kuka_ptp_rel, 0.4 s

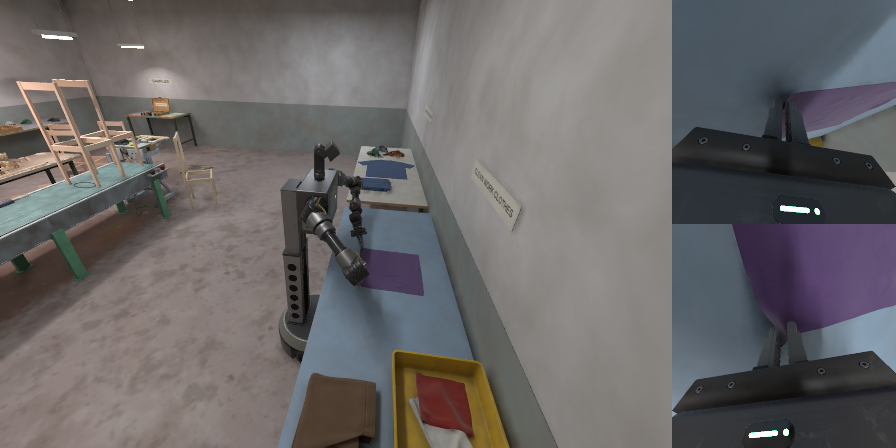R joints 64 44 -124 133 -20 -62 45, 331 -194 28, 37 23 -90, 92 0 38, 11. L joints 46 61 -110 127 0 -31 11, 316 200 24, 31 -55 -77, 93 -1 38, 7. Torso joints 815. Base. Camera 372 -1493 1180, -13 85 -50, 99 16 2

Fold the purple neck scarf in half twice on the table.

R: PTP_REL {A1 5.13, A2 -5.15, A3 0.20, A4 0.00, A5 -19.10, A6 6.80, A7 22.75}
R: GRIP(28.2)
L: PTP_REL {A1 6.31, A2 -2.26, A3 -1.37, A4 1.55, A5 -13.06, A6 -3.59, A7 15.03}
L: GRIP(28.7)
SET_torso({t1 -1.0})
